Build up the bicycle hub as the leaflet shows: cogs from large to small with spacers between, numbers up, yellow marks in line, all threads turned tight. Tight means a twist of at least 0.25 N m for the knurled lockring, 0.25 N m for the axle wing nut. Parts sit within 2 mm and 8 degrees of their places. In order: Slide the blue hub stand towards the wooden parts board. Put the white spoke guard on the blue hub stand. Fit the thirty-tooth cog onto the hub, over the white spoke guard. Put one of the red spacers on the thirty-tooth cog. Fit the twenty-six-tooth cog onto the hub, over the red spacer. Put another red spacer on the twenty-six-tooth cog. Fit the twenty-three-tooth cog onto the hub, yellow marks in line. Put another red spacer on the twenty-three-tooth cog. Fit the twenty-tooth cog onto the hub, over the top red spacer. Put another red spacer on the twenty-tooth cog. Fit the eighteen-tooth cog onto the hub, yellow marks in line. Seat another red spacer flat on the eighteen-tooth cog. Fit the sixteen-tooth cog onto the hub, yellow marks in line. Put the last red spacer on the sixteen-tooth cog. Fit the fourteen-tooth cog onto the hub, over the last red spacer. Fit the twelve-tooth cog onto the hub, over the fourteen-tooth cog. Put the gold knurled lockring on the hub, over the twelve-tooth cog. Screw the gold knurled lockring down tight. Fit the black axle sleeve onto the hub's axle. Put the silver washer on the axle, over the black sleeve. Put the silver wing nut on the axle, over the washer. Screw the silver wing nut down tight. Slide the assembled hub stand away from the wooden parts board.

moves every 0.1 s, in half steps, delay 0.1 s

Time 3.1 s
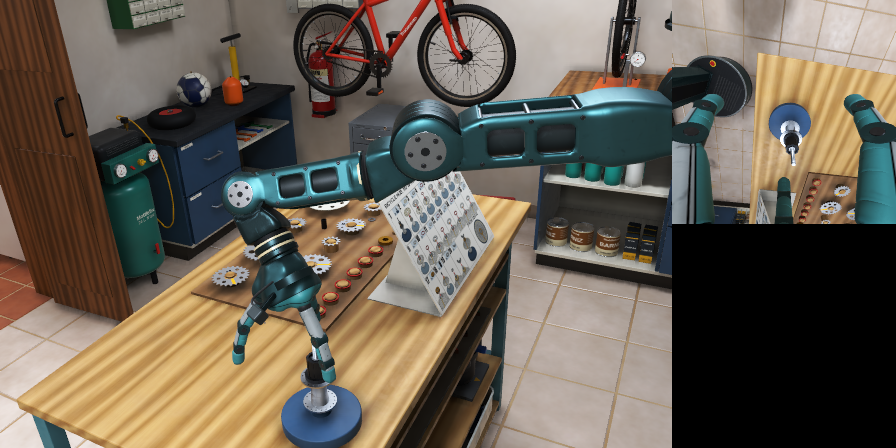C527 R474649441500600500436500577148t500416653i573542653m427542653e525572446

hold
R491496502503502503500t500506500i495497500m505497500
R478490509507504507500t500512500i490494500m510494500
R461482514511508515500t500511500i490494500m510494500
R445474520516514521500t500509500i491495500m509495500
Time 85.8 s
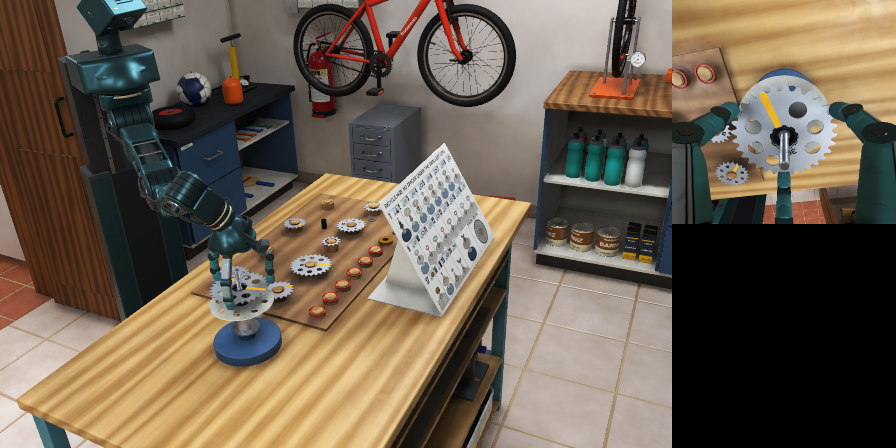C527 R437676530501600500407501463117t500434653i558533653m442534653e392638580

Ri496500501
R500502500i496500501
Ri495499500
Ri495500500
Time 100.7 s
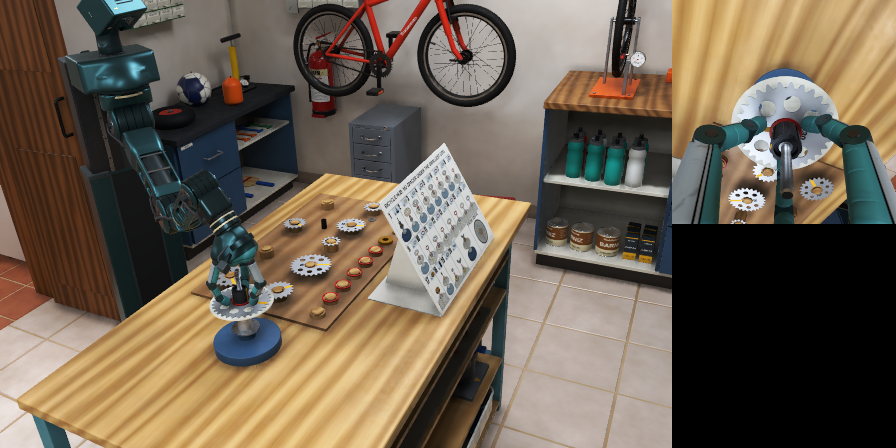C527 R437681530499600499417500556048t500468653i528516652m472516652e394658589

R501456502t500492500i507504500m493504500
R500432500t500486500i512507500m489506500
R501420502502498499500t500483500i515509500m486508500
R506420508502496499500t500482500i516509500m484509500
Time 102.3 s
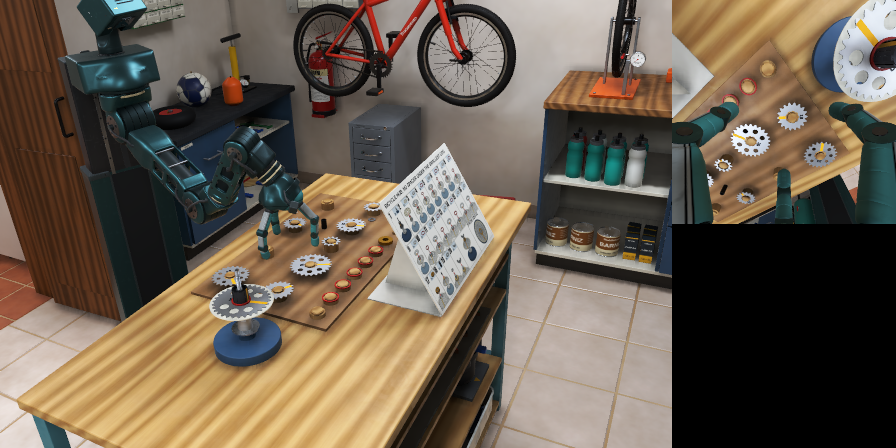C527 R461671568500600499400500509117t500433653i557533653m442533653e409658601

R529558584503470501500
R525558584503470501500
R520558584500470500500
R518558585500470500500
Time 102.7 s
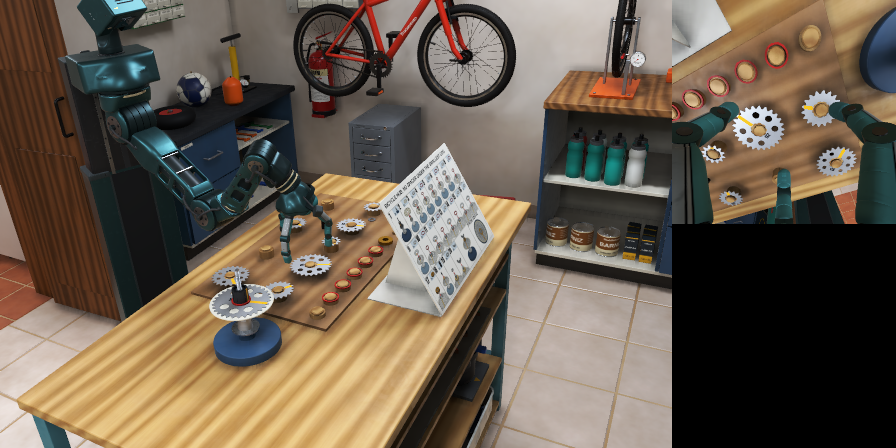C527 R467683586500600500401500486117t500433653i558533653m442533653e410668612

R516558580502472499500
R509556558502478499500
R504552534500488500500
R502532513500496500500
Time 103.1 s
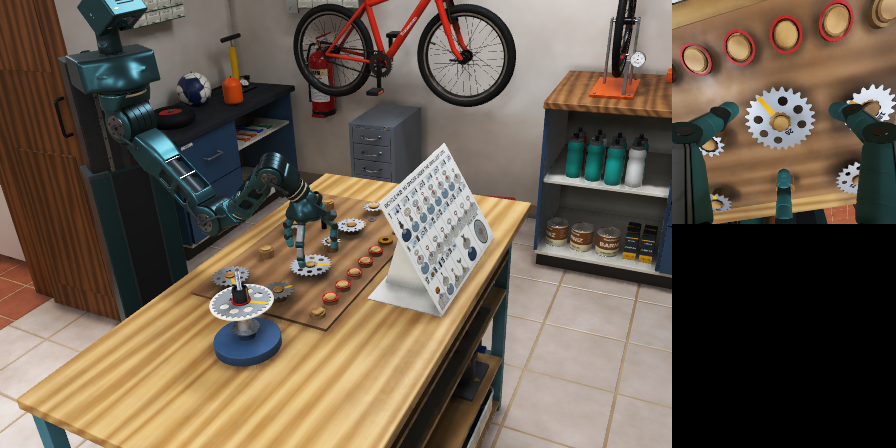C527 R470696601500600499405500468117t500433653i558533653m442533653e408677622

hold
R499500498502500499500
hold
hold
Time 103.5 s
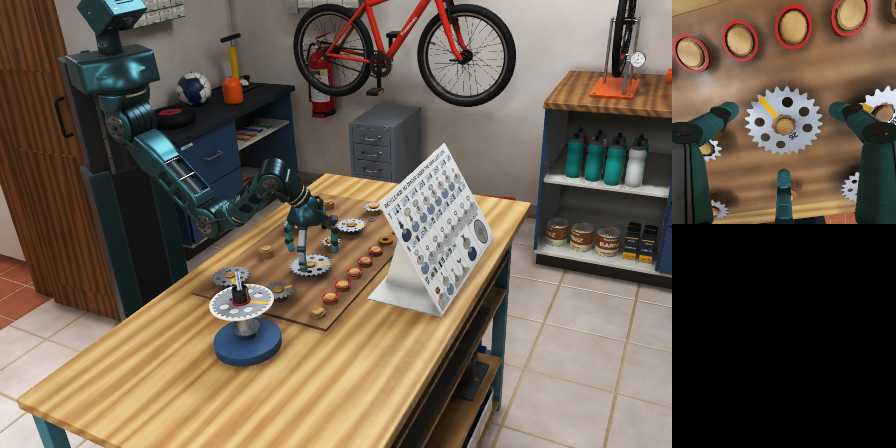C527 R470698602500600500406500467117t500433653i558533653m442533653e407679623

hold
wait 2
R498516501500502500500
R498532501500504500500
R498536501500504500500
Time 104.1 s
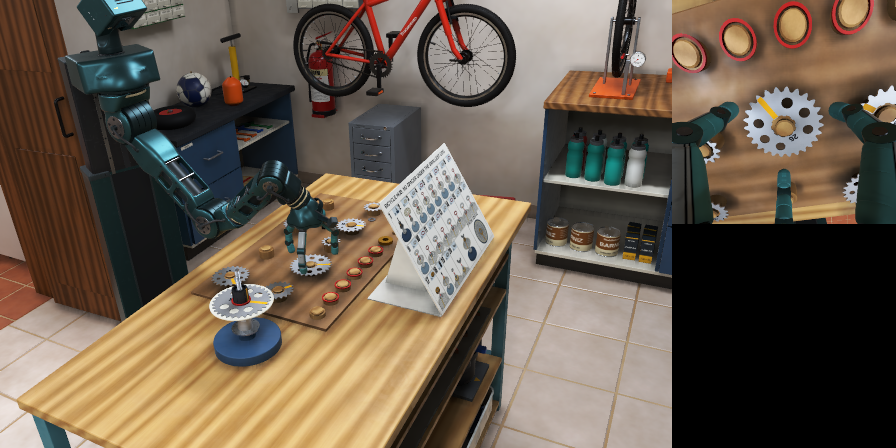C527 R470700602500600500405500468117t500433653i558533653m442533653e406680624

R498528501
R498518501
hold
hold
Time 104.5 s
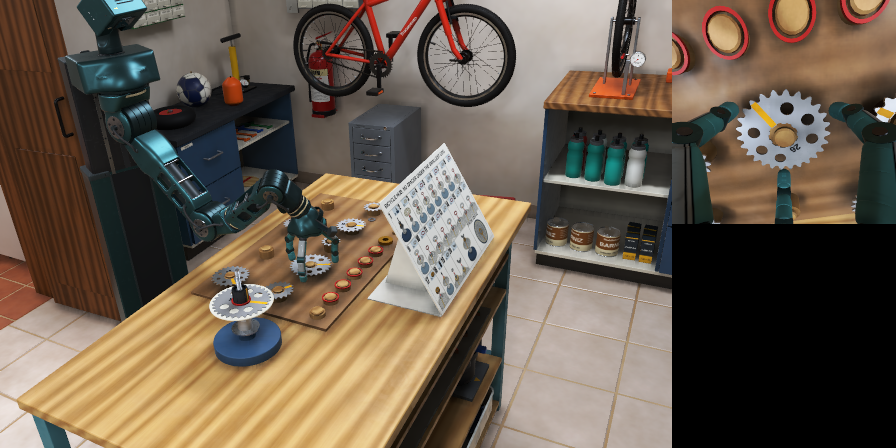C527 R469706602500600500405500469117t500433653i558533653m442533653e404683625

hold
Rt500506500i496498500m504498500
R500498500500498500500i491495500m509495500
hold
R500500500500498500500i496498500m504498500
Ri502501500m499500500
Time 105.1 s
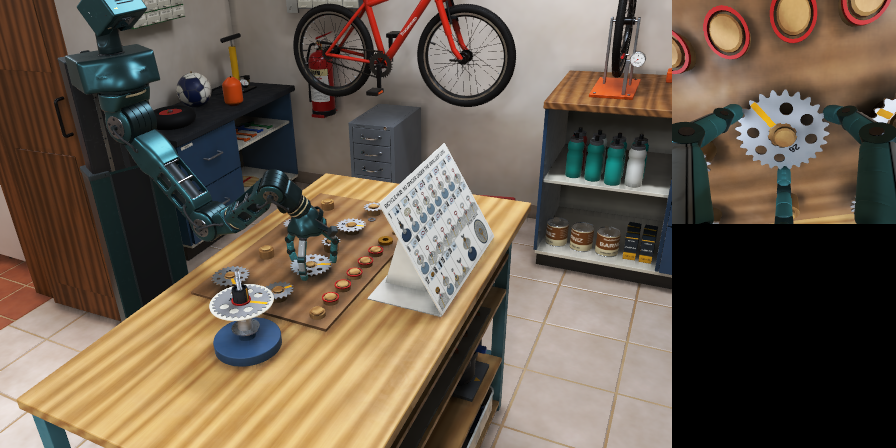C527 R469706602500600500405500468103t500438653i551530653m449530653e404682625

Rt500501500
Rt500504500
Rt500505500
Rt500502500i497498500m503498500
Rt500503500i494497500m506497500
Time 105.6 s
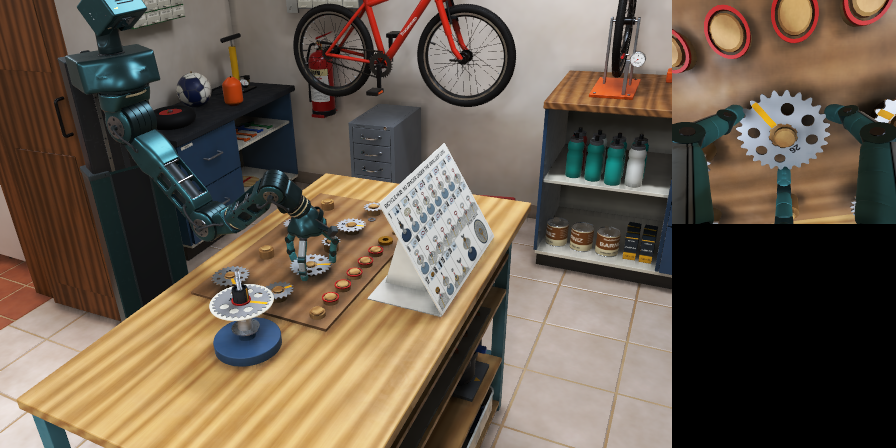C527 R469706602500600500405500468104t500441653i553531653m448530653e404682625

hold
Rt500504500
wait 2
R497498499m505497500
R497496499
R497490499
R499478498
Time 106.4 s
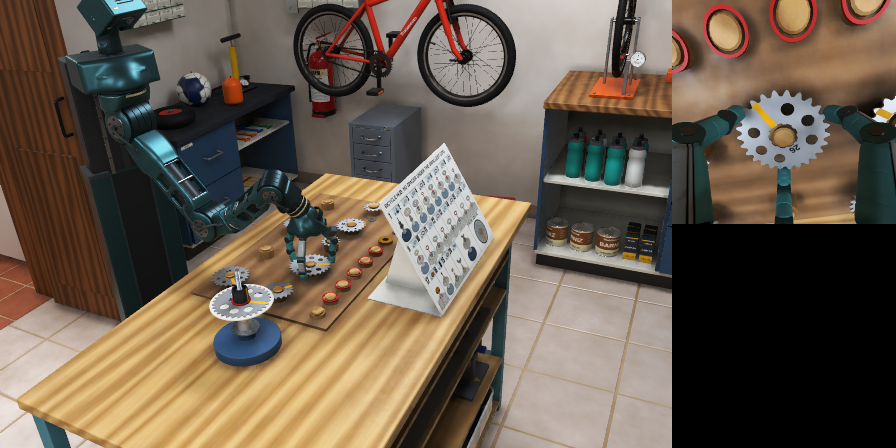C527 R469706602500600500405500468102t500441653i552530653m449529653e404682625

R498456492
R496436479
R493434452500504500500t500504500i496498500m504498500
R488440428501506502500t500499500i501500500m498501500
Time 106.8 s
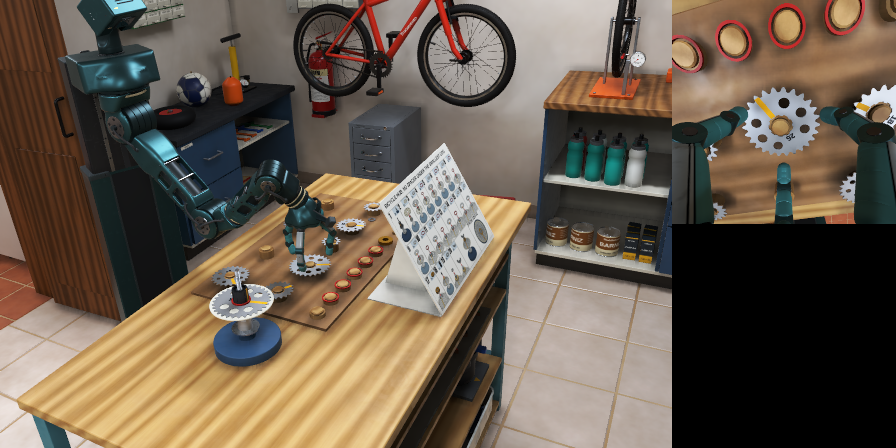C527 R468697600500600500405500468093t500444653i548528653m453527653e407679622

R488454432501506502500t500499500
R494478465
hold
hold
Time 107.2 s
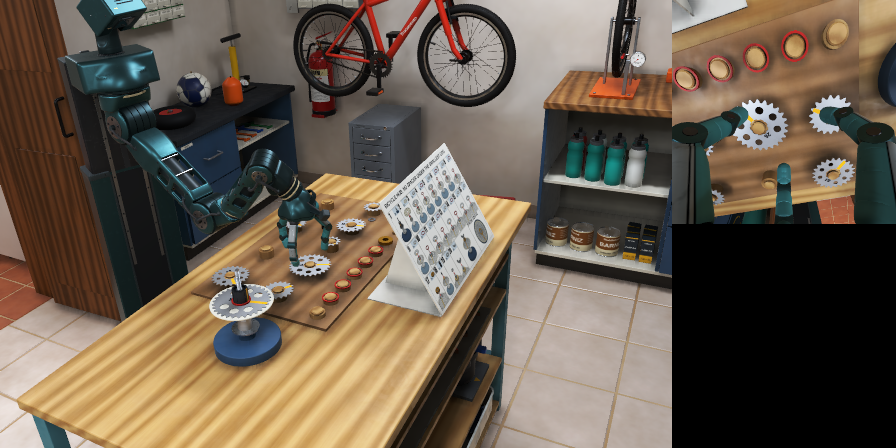C527 R466687588500600500404500472094t500444653i548528653m452527653e409671613

R505506518t500496500i504502500m496502500
R508514534500498500500t500490500i508505500m492505500
R514526554500494500500t500490500i509505500m491505500
R515534564500494500500
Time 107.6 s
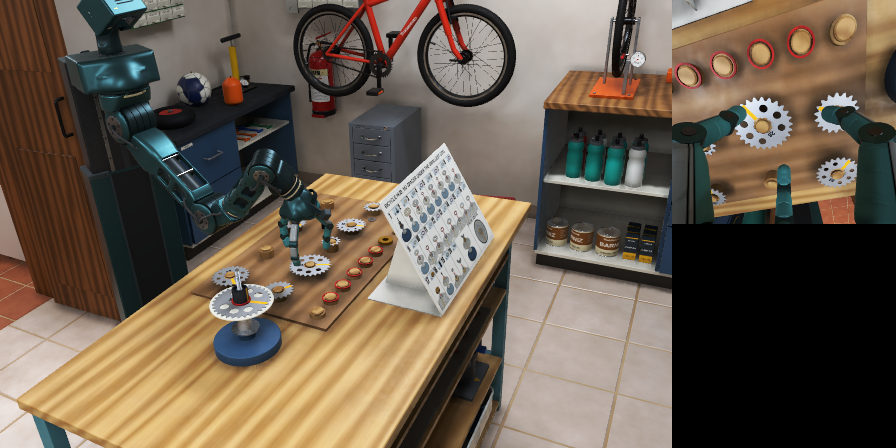C527 R467688590500600500404500471099t500442653i550529653m450529653e409673616

R511540553
R506542530500498500500
R501526511
R498510501
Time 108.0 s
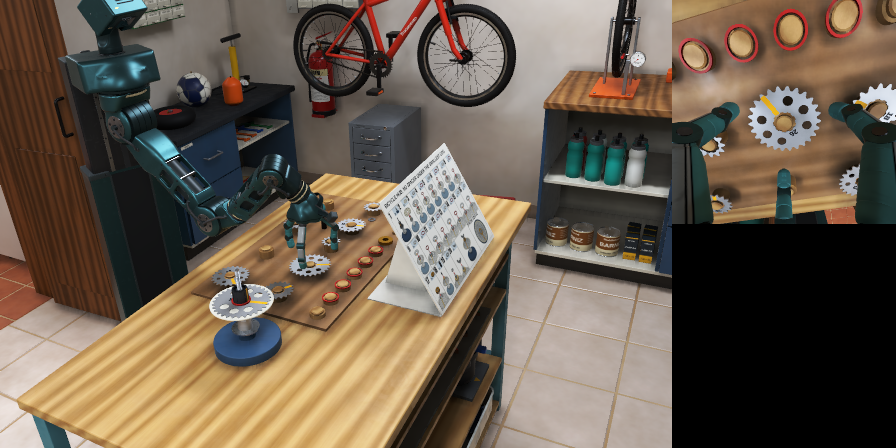C527 R470697602500600500405500468116t500434653i557533653m443533653e407678623

hold
hold
hold
hold
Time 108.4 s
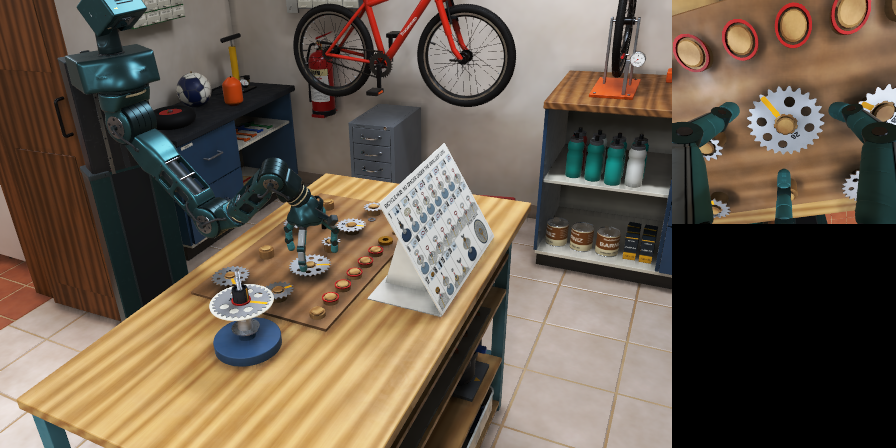C527 R470698602500600500405500468116t500434653i557533653m443533653e407679623

hold
R499516498499502498500
R496532497499504498500
R497536499
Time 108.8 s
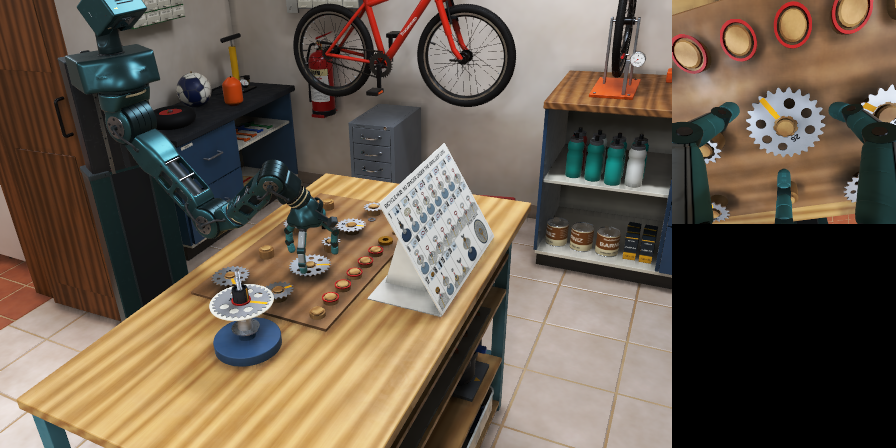C527 R469701602500600500405500469116t500434653i557533653m443533653e406680624

R500528500
R500516500
hold
hold
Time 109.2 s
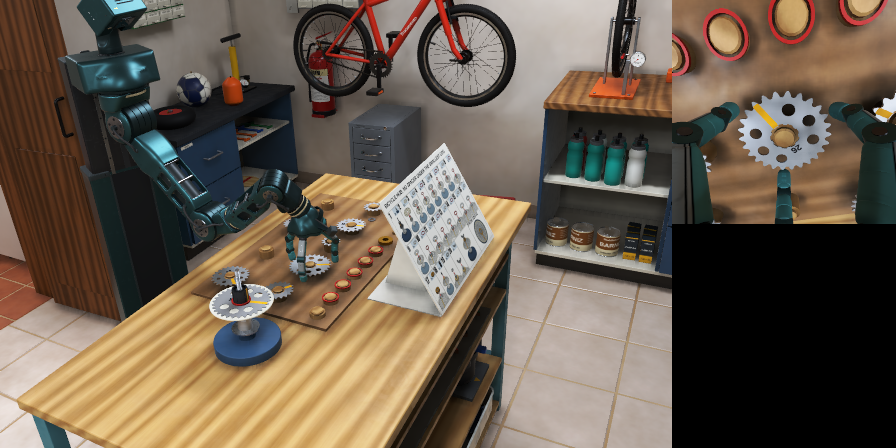C527 R469706602500600500405500469116t500434653i557533653m443533653e404682625

R498500501
Rt500505500i498499500m502499500
Rt500507500i494496500m507496500
R500500500500498500500i491495500m509495500
Rt500502500i496498500m504498500
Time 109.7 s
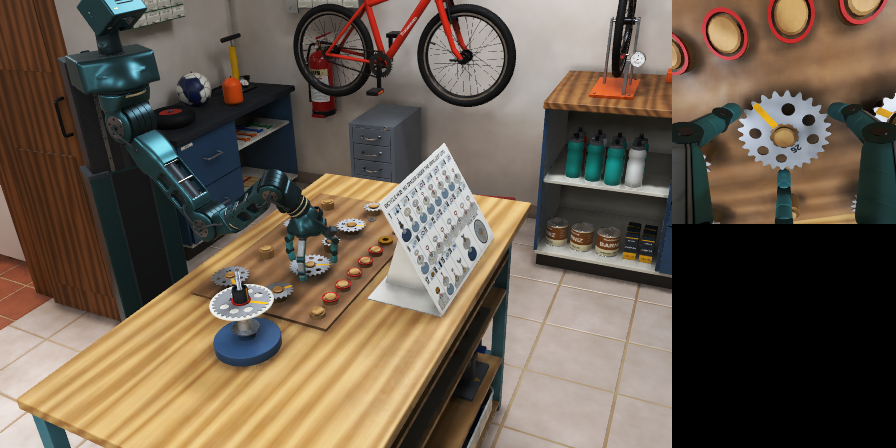C527 R469706602500600500405500469110t500438653i556532653m445532653e404683625

R500500500500498500500i501501500m499500500
Rt500498500i498499500m503498500
Rt500501500i494497500m506497500
Rt500502500i493496500m507496500
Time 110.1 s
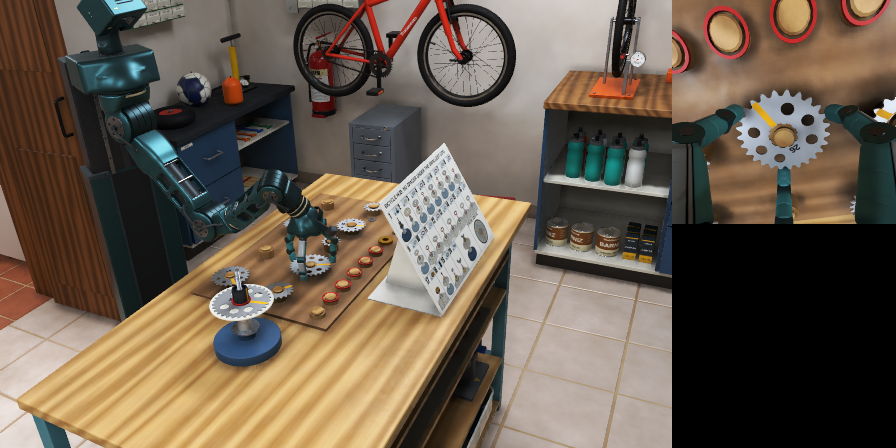C527 R469706602500600500405500468104t500439653i552530653m449530653e404683625

Rt500504500i493496500m507496500
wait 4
R497498499
R496496500
R496490500
R497478499
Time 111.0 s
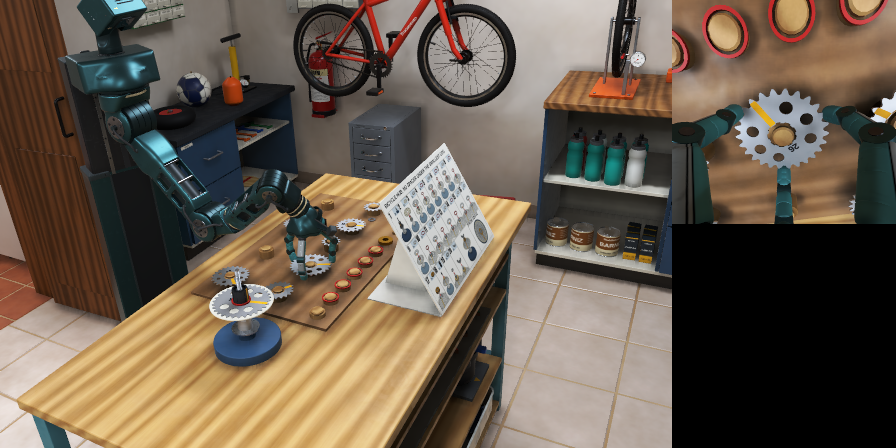C527 R469705602500600500405500468101t500439653i550529653m451529653e403683625

R498456492
R498436479
R493432452501504502500
R488438428501506502500
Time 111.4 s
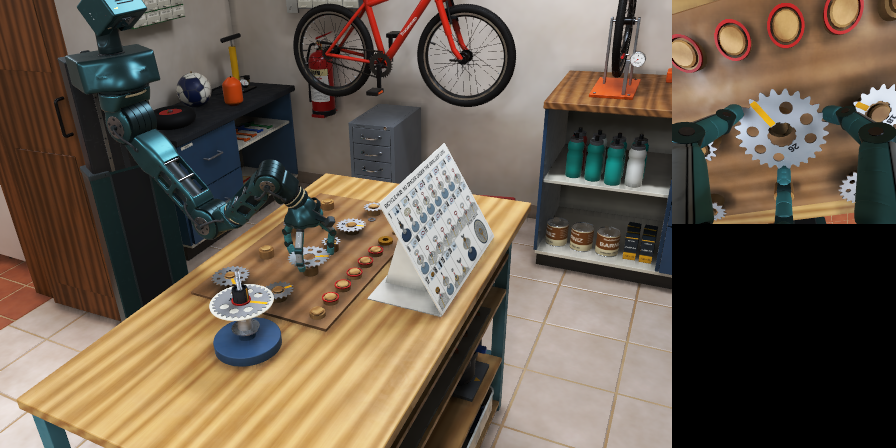C527 R468699601501600500405500468101t500439653i550529653m451529653e406679622

R482444415500506500500
R480444412500508500500
R476444413500508500500
R473444415500506500500
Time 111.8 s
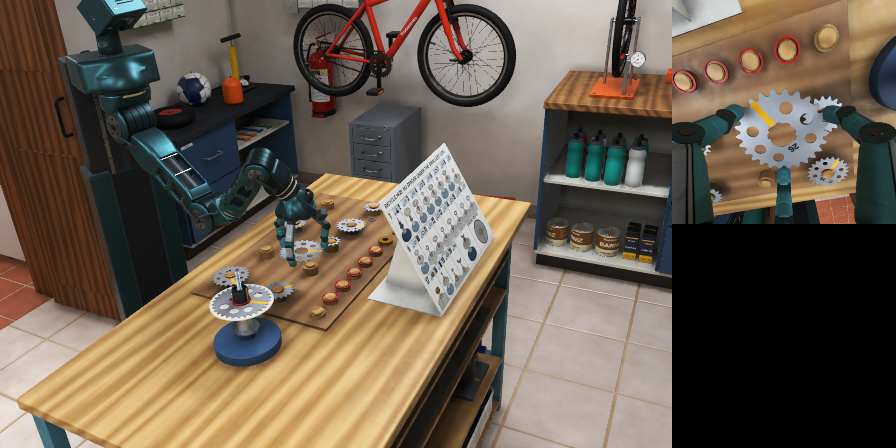C527 R465684583500600500404500473101t500439653i550529653m451529653e408669610

R469444417500506500500
R466444416498508501500
R463446418497508499500
R459448420499506498500
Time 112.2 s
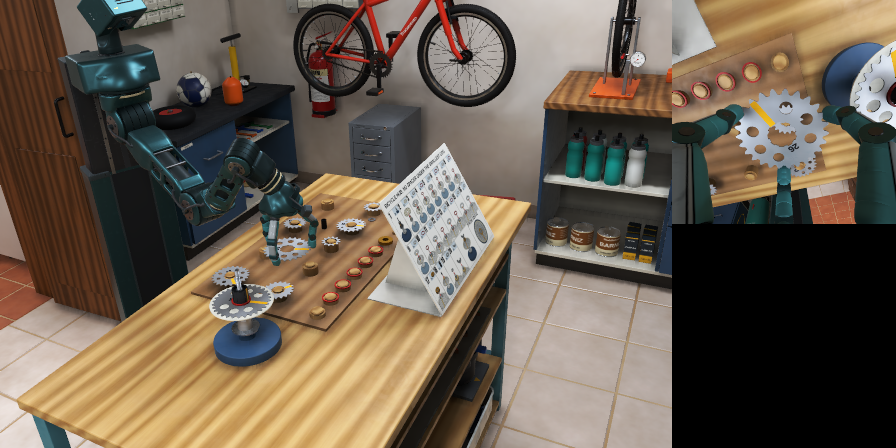C527 R458672564500600500402500478101t500439653i550529653m451529653e407656598

R454452418500506500500i495496500m505496500
R449460418500508500500i495496500m505496500
R445470418498508501500i495496500m505496500
R443480419498506501500i495496500m505496500
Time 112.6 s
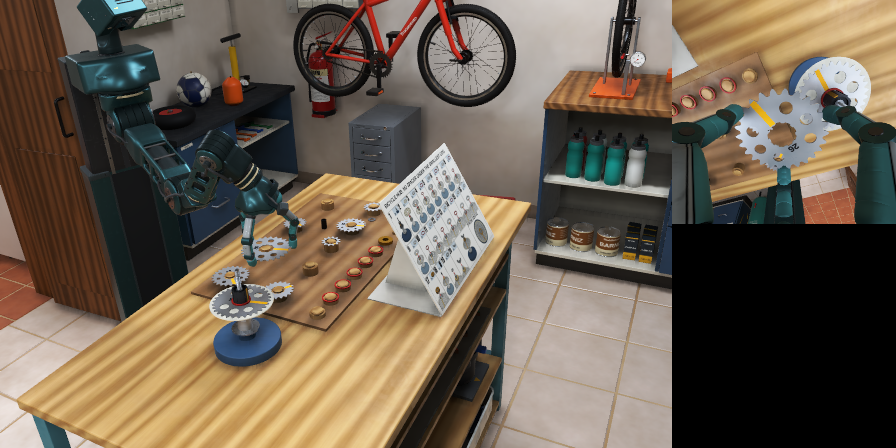C527 R449662547500600500401500483101t500439653i550529653m451529653e401644587

R447490431499506498500i495496500m505496500
R456498448i495496500m505496500
R475500472498502501500i495496500m505496500
R494498492i495496500m505496500
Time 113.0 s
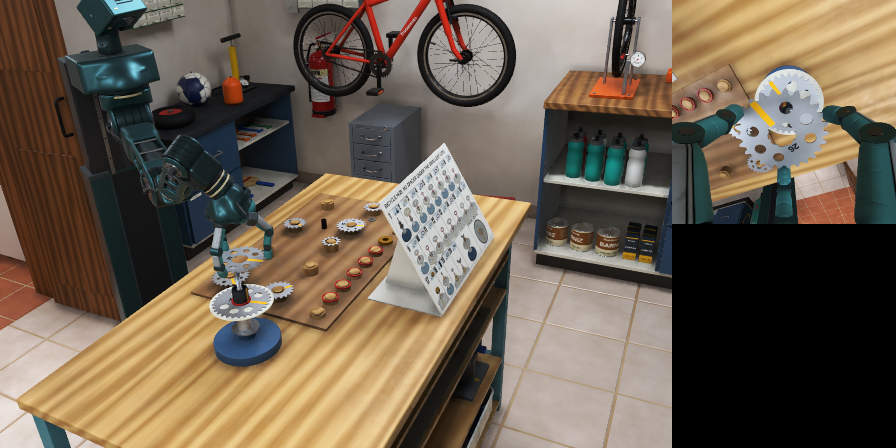C527 R437660532500600500401500487101t500439653i550529653m451529653e393636580

Rt500504500i495496500m505496500
Ri495496500m504496500
R500504500i495496500m504496500
R497524499i495496500m504495500
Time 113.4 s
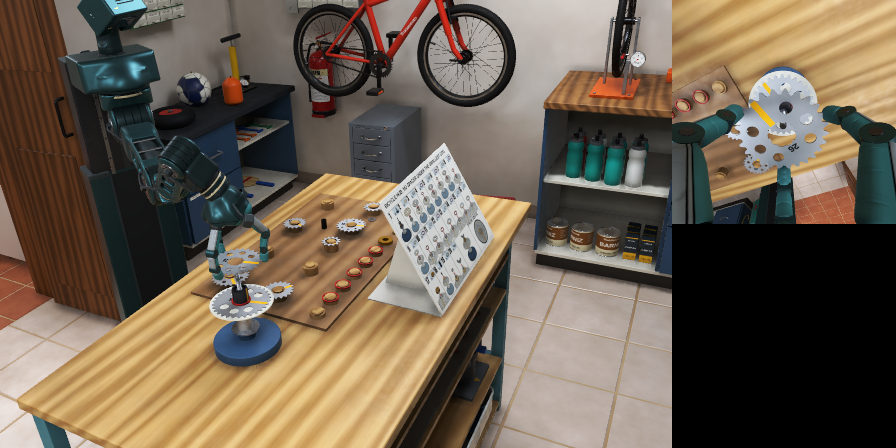C527 R437660531500600500401500487101t500439653i550529653m451529653e393635579

R498544501i495496500m504495500
R500550500i495496500m504495500
R502548499499500498500i496496500m504495500
R500542500i496496500m504495500
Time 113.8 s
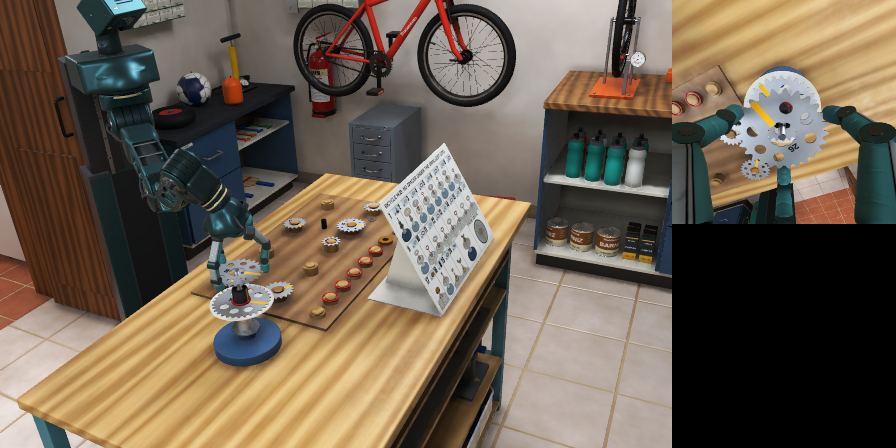C527 R436666531500600500401500488101t500439653i550529653m451529653e392640580

R498532501i496496500m504495500
R498520501i496495500m504495500
R500510500i496495500m504495500
Ri496495500m504495500
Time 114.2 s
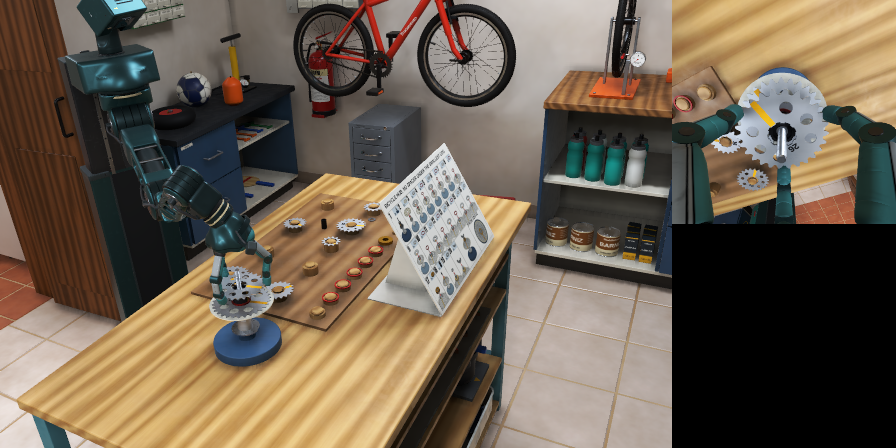C527 R436675530500600499401500488101t500439653i550529653m451529653e391646582

Ri496495500m504495500
Ri496495500m504495500
Ri496495500m504495500
Ri496495500m504495500
Ri496495500m504495500
Ri496495500m504495500
Ri496495500m504495500
Ri496495500m504495500
Ri496495500m504495500
Ri496495500m504495500
Ri496495500m504495500
R498502501502500499500i496495500m504495500
Ri496495500m504495500
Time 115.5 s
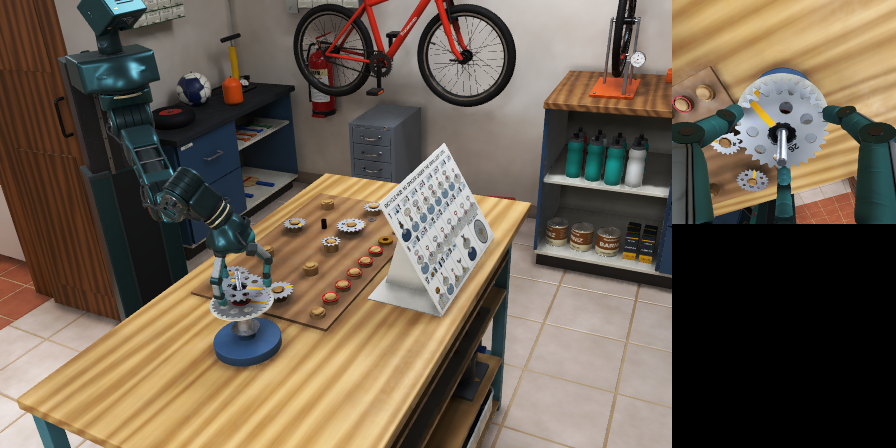C527 R436675530501600499401500487101t500439653i550529653m451529653e391646582

R498502501i496495500m504495500
Ri496495500m504495500
Ri496495500m504495500
Ri496495500m504495500
Ri496495500m504495500
Ri496495500m504495500
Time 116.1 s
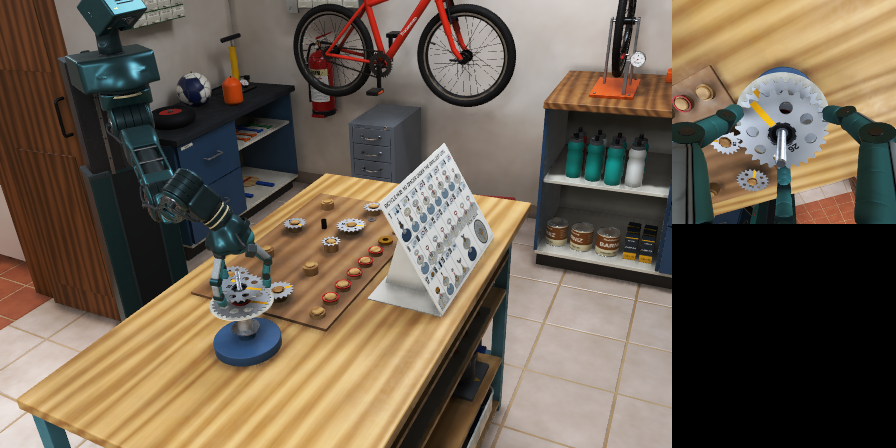C527 R436676531501600500401501488101t500439653i550529653m451529653e391646582

Ri496495500m504495500
Ri496495500m504495500
Ri496495500m504495500
Ri496495500m504495500
Ri496495500m504495500
Ri496495500m504495500
Ri496495500m504495500
Ri496495500m504495500
R501500502i496495500m504495500
R501502502i496495500m504495500
Ri496495500m504495500
Ri496495500m504495500
Ri496495500m504495500
Ri496495500m504495500
Ri496495500m504495500
Ri496495500m504495500
Ri496495500m504495500
R499500498i496495500m504495500
R499500498500502500500i496495500m504495500
Ri496495500m504495500
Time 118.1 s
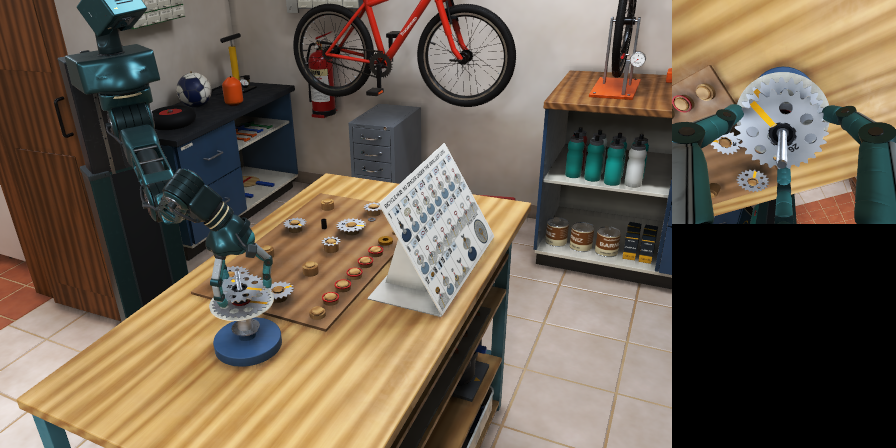C527 R436676531501600500401501487101t500439653i550529653m451529653e391646582

Ri496495500m504495500
R500500500i496495500m504495500
Ri496495500m504495500
Ri496495500m504495500
Ri496495500m504495500
Ri496495500m504495500
Ri496495500m504495500
Ri496495500m504495500
R498504501i496495500m504495500
R498512501i496495500m504495500
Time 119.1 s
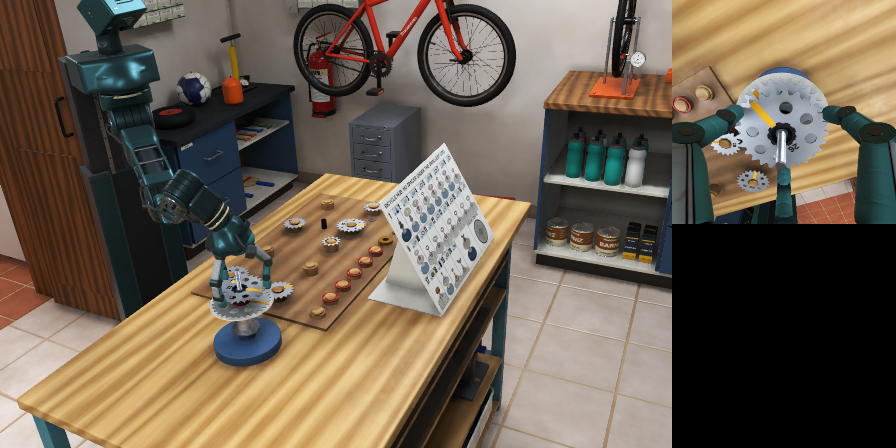C527 R436676531501600500401501488101t500439653i550529653m451529653e391646582

R500518500i496495500m504495500
R500520500i496495500m504495500
R501518502i496495500m504495500
R501512502i496495500m504495500
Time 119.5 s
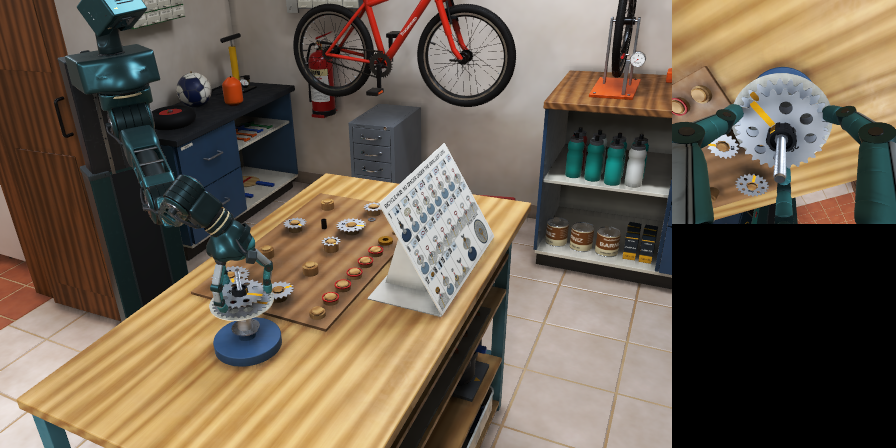C527 R436680531501600500401501488101t500439653i550529653m451529653e391648582

R500506500t500505500i496495500m504495500
Ri496495500m504495500
Rt500504500i496495500m504495500
Ri496495500m504495500
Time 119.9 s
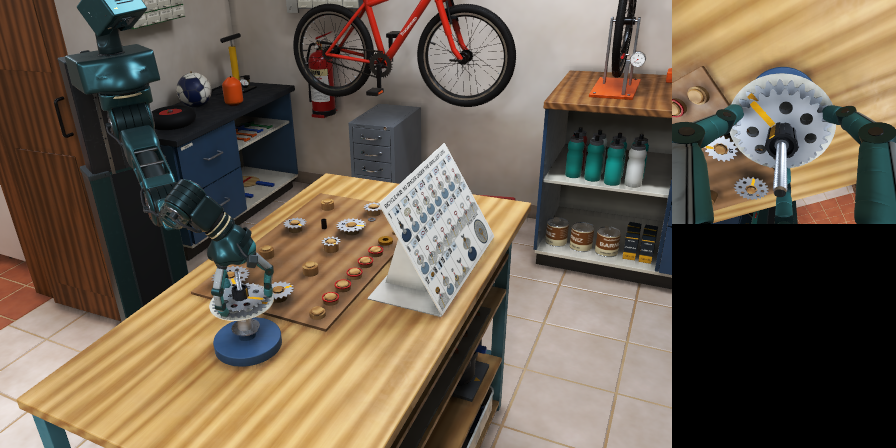C527 R436681531501600500401501488101t500439653i550529653m451529653e390649583

Rt500503500i497496500m503497500
R500500500500498500500t500501500i499499500m501499500
Rt500499500i501500500m499500500
Rt500499500i501501500m499501500
Rt500498500i502501500m498501500
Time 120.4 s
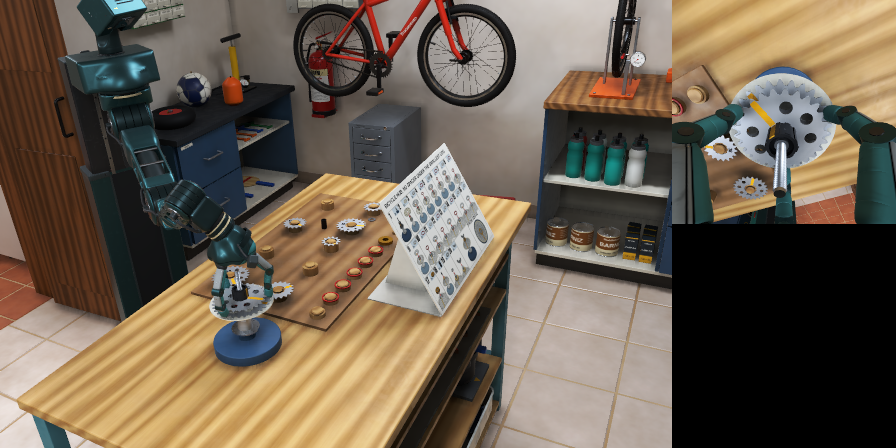C527 R436682531501600500401501488103t500438653i551530653m450529653e391649583

R500498500498498501500t500497500i503502500m496502500
Ri504502500m495503500
hold
Ri502501500
